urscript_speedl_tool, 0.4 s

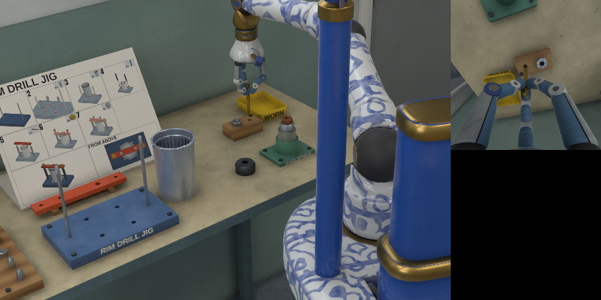R 24 855 1827, 0 100 -1, -98 0 18, 3, tips 0 -9 146, 8 5 146, -9 5 146. Base. Camera 982, -2 50 87, 100 5 0

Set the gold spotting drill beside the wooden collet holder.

speedl(in_tool([0.002, -0.002, 0.006, 0.00, 0.00, 0.00]), a=5)
rq_move(226)
set_thumb([0.000, 0.000, 0.000])
set_index([0.000, 0.000, 0.000])
set_middle([0.000, 0.000, 0.000])
set_base([0.000, 0.000, 0.000])
